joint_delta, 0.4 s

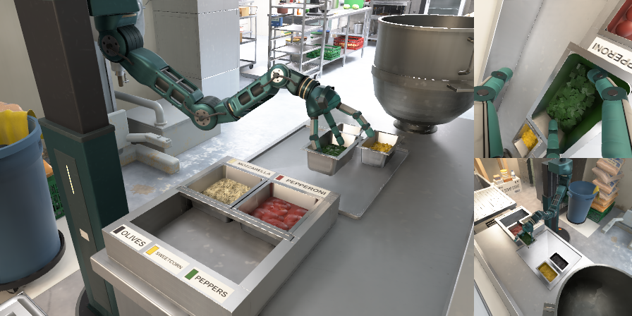R joints 72 49 79 -21 -55 -163, 240 -675 1039, 0 -58 -82, -1 82 -58, 135, tips 0 -80 152, 63 37 156, -64 37 157. Torso joints 618. Base. Camera -618 -987 1446, 70 54 -46, 61 -79 -1

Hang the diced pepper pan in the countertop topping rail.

R502500505504495497513i529517484m471517485 B497500500
